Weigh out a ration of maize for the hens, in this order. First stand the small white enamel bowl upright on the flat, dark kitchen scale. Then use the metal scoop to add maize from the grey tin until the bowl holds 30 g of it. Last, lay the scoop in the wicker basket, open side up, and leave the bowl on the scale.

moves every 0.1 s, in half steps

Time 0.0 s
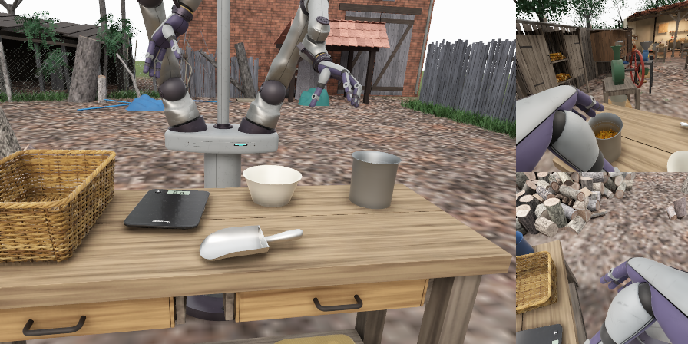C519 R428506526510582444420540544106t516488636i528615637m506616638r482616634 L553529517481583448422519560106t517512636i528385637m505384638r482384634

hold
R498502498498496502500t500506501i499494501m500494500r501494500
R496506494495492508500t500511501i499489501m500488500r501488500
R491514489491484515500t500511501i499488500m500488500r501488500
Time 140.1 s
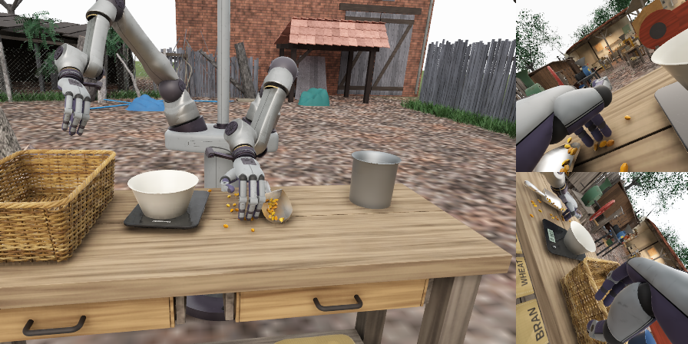C519 R371552497489593465563479426032t517527637i525576638m505576638r486577633 L490589447500591459472539588000t560400574i523440638m505439637r487439634

L517484439500508500500m500498500
L522496424498508500500
L517508437496506500500
L509516461498504500500
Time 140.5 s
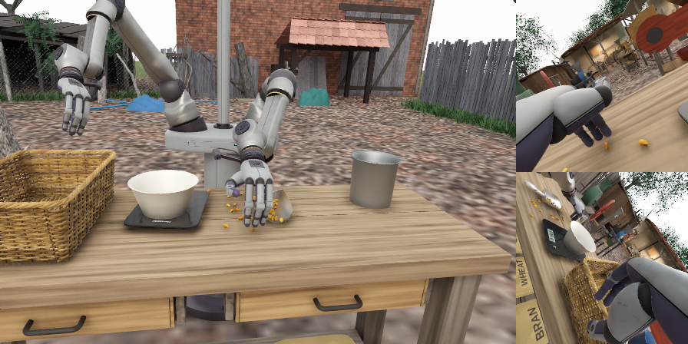C519 R371552497489593465563479426032t517527637i525576638m505576638r486577633 L494587434498591459477540589000t560400574i523440638m505437637r487439634

L503522484
L500522504
L496514524
L493502537
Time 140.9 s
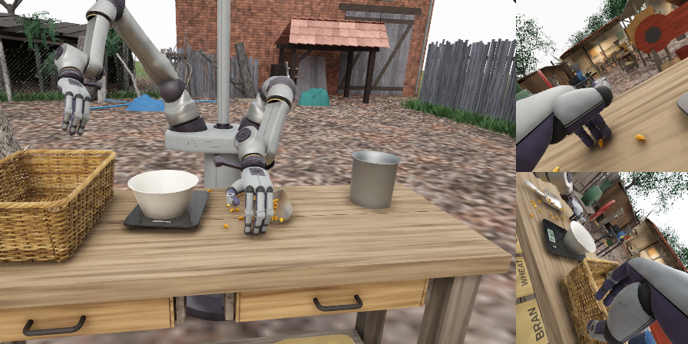C519 R371552497489593465563479426032t517527637i525576638m506576638r486577633 L494591432498591458478540589000t560400574i523440638m506436638r487439634

L489502543502500500500m500500501
L489500543
L491498539504502502500
L492492529504504502500m500503499
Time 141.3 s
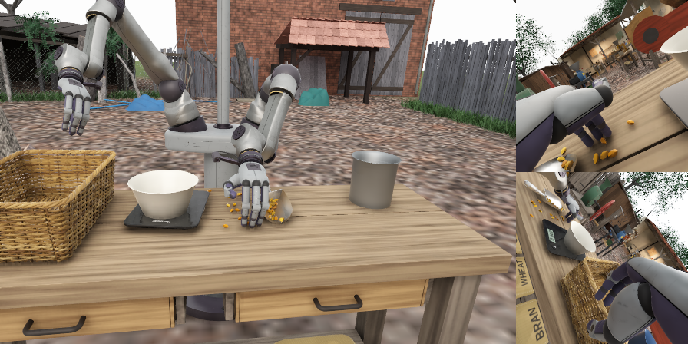C519 R371552497489593465563479426032t517527637i525576638m506576638r486577633 L492591443497591459478540589000t560400574i523440638m506435639r487439634

L487480509504508502500
L475472490504514502500m500501499
L460480469506518500500m500499500
L445492460504520500500
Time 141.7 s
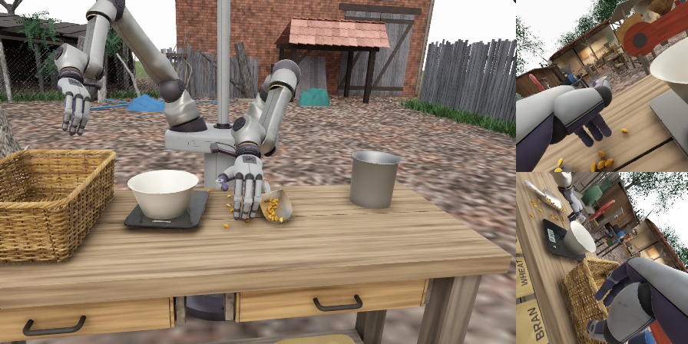C519 R371552497489593465563479426032t517527637i525576638m506576638r486577633 L487587441493592463487536592000t560400574i523440638m506437638r487439634

L445496466502518502500
L462496477500512502500
L481498487500508500500
hold
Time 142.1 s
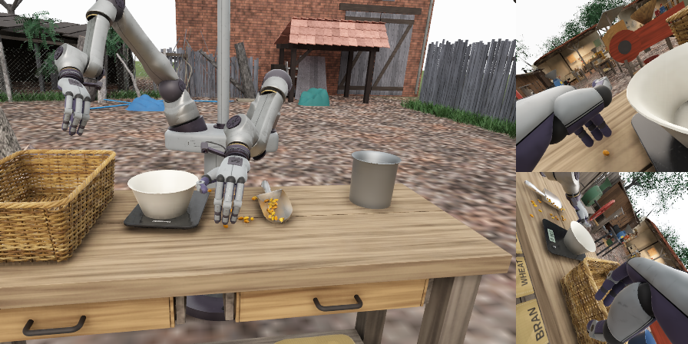C519 R371552497489593465563479426032t517527637i525576638m505576638r486577633 L478586436489593465496535594000t560400574i523440638m505436638r487439634

L500500498
hold
hold
hold
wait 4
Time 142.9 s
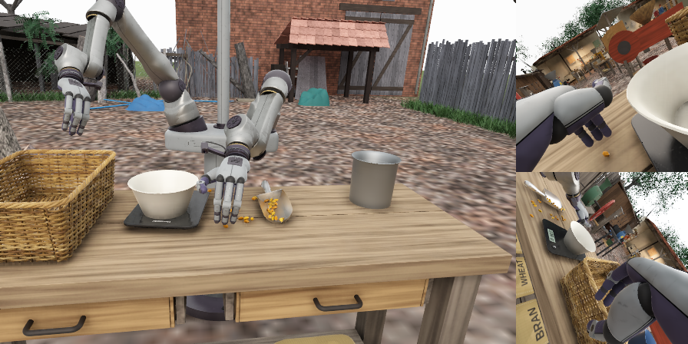C519 R371552497489593465563479426032t517527637i525576638m505576638r486577633 L478586436489593465496535594000t560400574i523440638m505436638r487439634

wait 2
L502506500
L502514498
L504522500
L506524504
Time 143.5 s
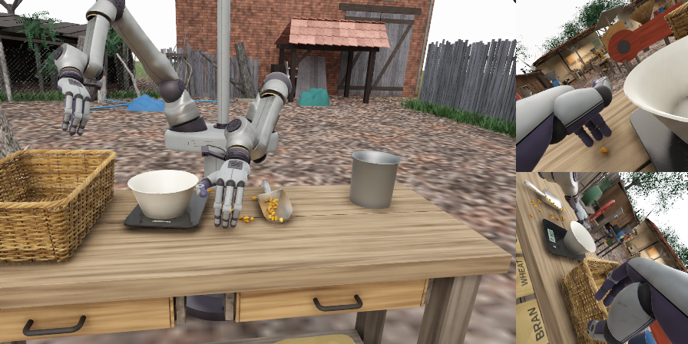C519 R371552497489593465563479426032t517527637i525576638m505576638r486577633 L478589436489593465496535594000t560400574i523440638m506436638r487439634

L511516511500498500500
L514508521
L516504529502500500500
L514502531
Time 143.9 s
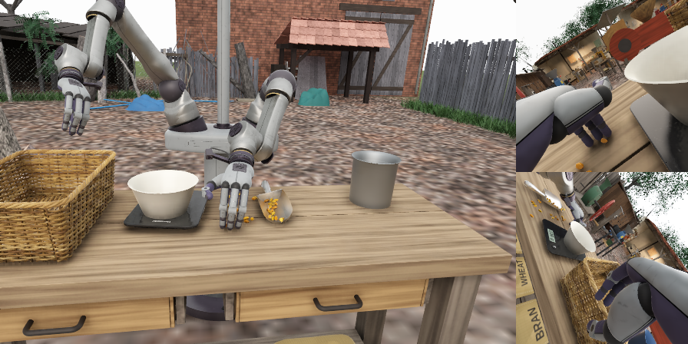C519 R371552497489593465563479426032t517527637i525576638m506576638r486577633 L481591440489593465496535594000t560400574i523440638m505435638r487439634

L512500529m500502499
L514496527504500500500m500503499
L511482515
L506468504502498500500m500501500
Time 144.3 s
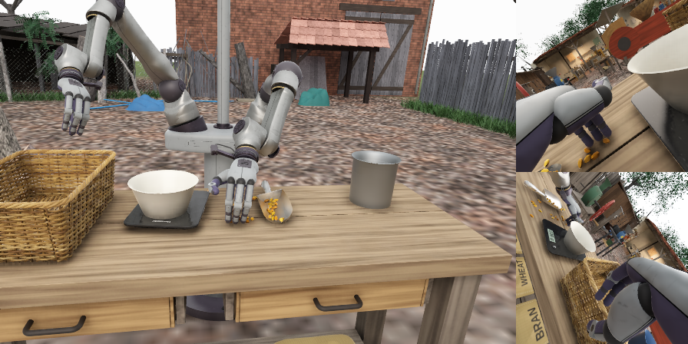C519 R371552497489593465563479426032t517527637i525576638m506576638r486577633 L483589445489593466496534594000t560400574i523440638m506438637r487439634

L502466498502496500500m500499500
L500474498
L500486498
hold
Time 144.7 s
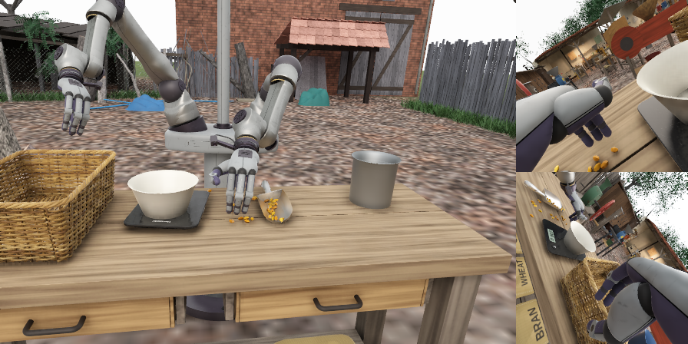C519 R371552497489593465563479426032t517527637i525576638m505576638r486577633 L484584445490594467494533594000t560400574i523440638m506437637r487439634

hold
hold
hold
hold
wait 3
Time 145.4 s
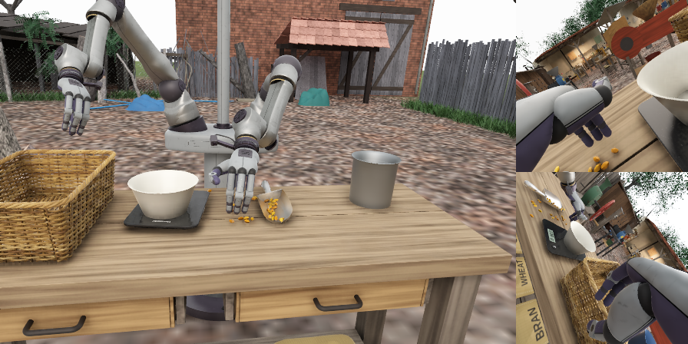C519 R371552497489593465563479426032t517527637i525576638m505576638r486577633 L484584444490594467494533594000t560400574i523440638m506437637r487439634

hold
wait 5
L496508496
L493518492502502500500
L493528492
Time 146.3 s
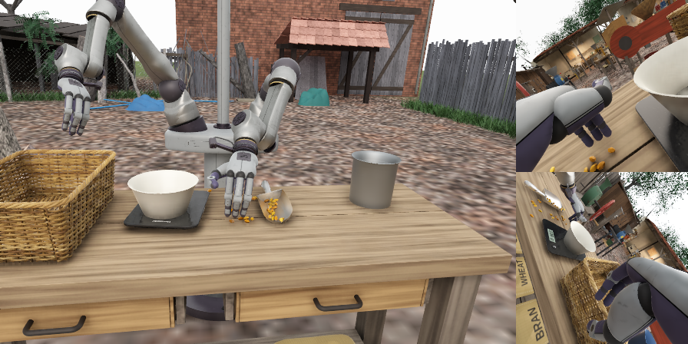C519 R371552497489593465563479426032t517527637i525576638m505576638r486577633 L483586443490594468495532595000t560400574i523440638m505437637r487439634

L496532496500502500500
L497526508
L500514522500500500500
L500504532502498500500
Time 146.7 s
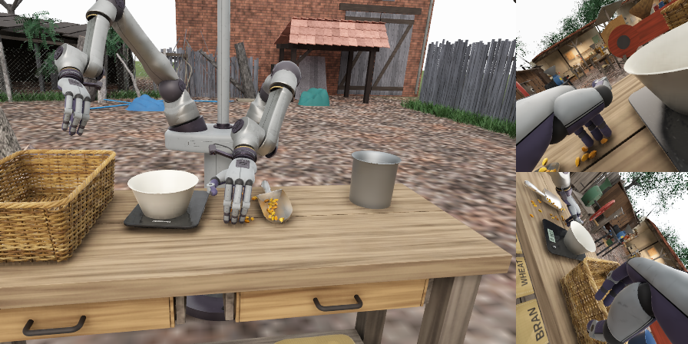C519 R371552497489593465563479426032t517527637i525576638m506576638r486577633 L482591446490594468495532595000t560400574i523440638m505436637r487439634

L501502538504496500500
L501498540504496502500m500500501
L503494534504496502500
L510486523502496500500
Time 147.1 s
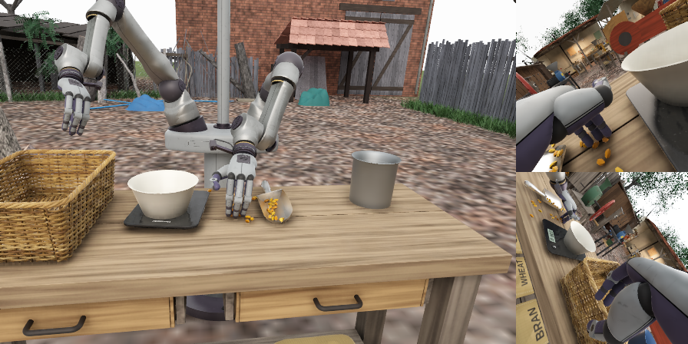C519 R371552497489593465563479426032t517527637i525576638m505576638r486577633 L483590454490595470492530595000t560400574i523440638m506436638r487439634

L515478517502494500500
L527484518504492500500
L534494520504492500500m500500499
L533498516
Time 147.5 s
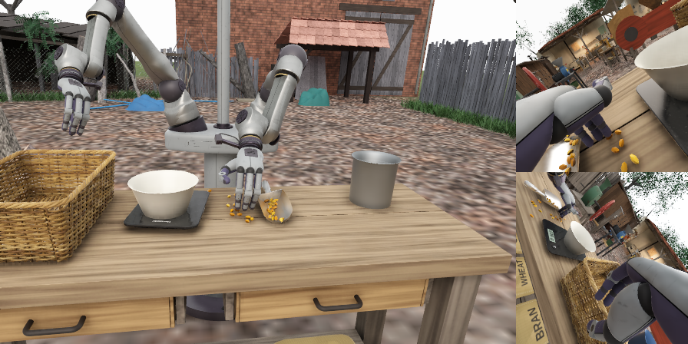C519 R371552497489593465563479426032t517527637i525576638m506576638r486577633 L489587458492595471487528595000t560400574i523440638m505436638r487439634

L527492510502498500500
L518490505
L516484503
L514484503
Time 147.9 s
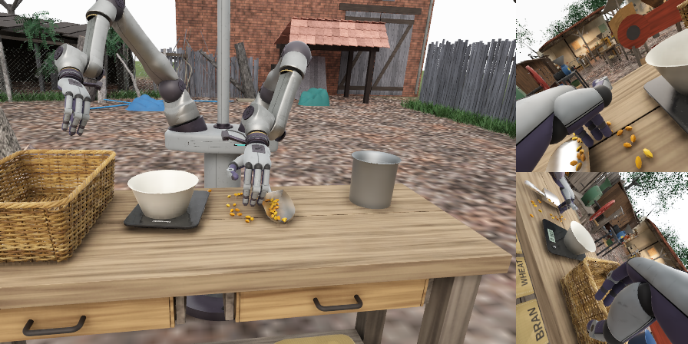C519 R371552497489593465563479426032t517527637i525576638m505576638r486577633 L493585459492595471487527595000t560400574i523440638m506436637r487439634

L512484501
L506484498
L498486496
L490490495
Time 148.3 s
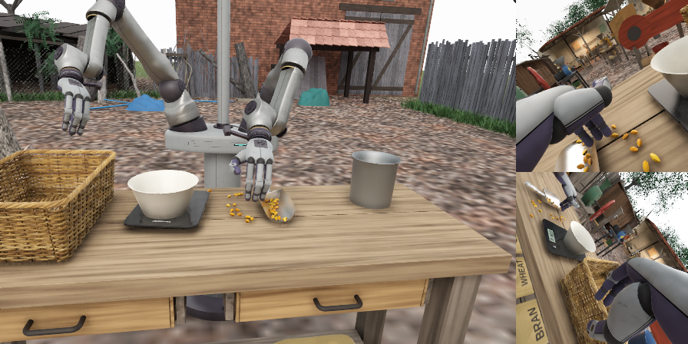C519 R371552497489593465563479426032t517527637i525576638m506576638r486577633 L494581459492595471487527595000t560400574i523440638m506436637r487439634

L487492493
L490496495
hold
hold
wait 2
